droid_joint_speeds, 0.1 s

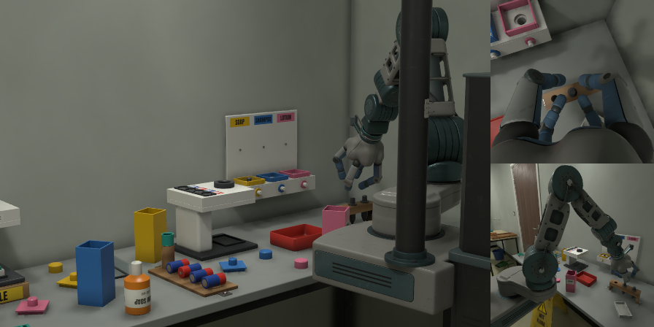R joints 78 -47 13 127 -4 5 130, 495 -376 134, 52 -23 -82, -82 -41 -41, 39, tips 0 -29 157, 29 0 157, 0 29 157, -29 0 158. Torso joints 567. Base. Camera -803 1274 528, 71 -68 -16, -69 -72 -1

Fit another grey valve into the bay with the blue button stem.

[-0.07, 0.12, 0.34, -0.17, -0.05, -0.08, -0.03, 0.76, 0.000, 0.000, 0.000, 0.000, 0.000, 0.000, 0.000, 0.000, 0.000, 0.000, 0.000, 0.000, 0.000, 0.000, 0.000, 0.00]
